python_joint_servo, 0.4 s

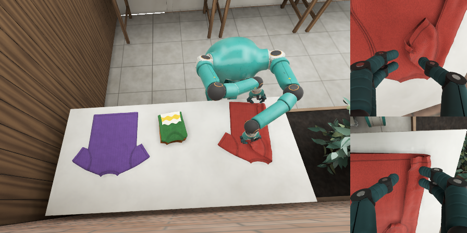R joints 141 34 -88 124 94 -53 33, 291 129 881, 1 35 -94, 1 94 35, 34, tips 0 -26 146, 12 25 147, -12 25 147. L joints 135 28 -96 65 104 -96 -28, 570 17 885, 2 30 -95, 1 95 30, 34, tips 0 26 146, 12 -25 147, -12 -25 147. Torso joints 353. Base. Camera 888 -434 1963, -43 -1 -90, 6 100 -4
right.servo_j([2.469, 0.591, -1.540, 2.169, 1.647, -0.928, 0.576])
right.gripper.move(0.034)
right.move_thumb(0.000, -0.026, 0.146)
right.move_index(0.012, 0.025, 0.147)
right.move_middle(-0.012, 0.025, 0.147)
left.servo_j([2.358, 0.489, -1.681, 1.141, 1.822, -1.669, -0.491])
left.gripper.move(0.034)
left.move_thumb(0.000, 0.026, 0.146)
left.move_index(0.012, -0.025, 0.147)
left.move_middle(-0.012, -0.025, 0.147)
torso.move(0.353)
base.move(0.000, 0.000, 0.000)

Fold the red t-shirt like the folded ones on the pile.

right.servo_j([2.469, 0.589, -1.540, 2.166, 1.648, -0.929, 0.574])
right.gripper.move(0.033)
right.move_thumb(0.000, -0.025, 0.146)
left.servo_j([2.354, 0.489, -1.678, 1.135, 1.825, -1.668, -0.497])
left.move_middle(-0.012, -0.026, 0.147)
base.move(-0.005, 0.025, 0.000)
